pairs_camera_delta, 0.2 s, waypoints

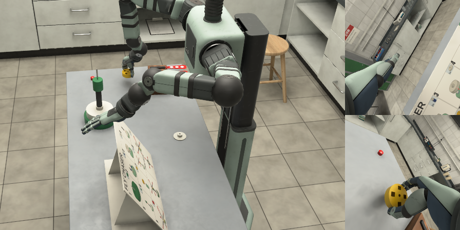R -219 -215 2267, -3 79 61, -54 -53 65, 54, tips 13 7 105, 20 74 105, 5 72 105, -8 34 49. L -204 61 1494, -4 79 61, 100 7 -2, 25, tips 47 -87 62, 23 -120 82, 3 -129 85, -15 -122 82. Base. Camera 1292, 4 -79 -61

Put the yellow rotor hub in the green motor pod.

R: position x=-36 y=-19 z=-141 rotation rx=+0.9 ry=-33.9 rz=-26.1 grip=-15 thumb thumb_x=+0 thumb_y=+12 thumb_z=+0 index index_x=+0 index_y=-6 index_z=+0 middle middle_x=+0 middle_y=-6 middle_z=-1 ring ring_x=+0 ring_y=+0 ring_z=-1 | L: position x=+0 y=+0 z=+0 grip=-1 thumb thumb_x=+0 thumb_y=+0 thumb_z=+0 index index_x=+0 index_y=+0 index_z=+0 middle middle_x=+0 middle_y=+0 middle_z=+0 ring ring_x=-1 ring_y=+1 ring_z=+1 | base forward=+1 left=+0 turn_left=+0.0
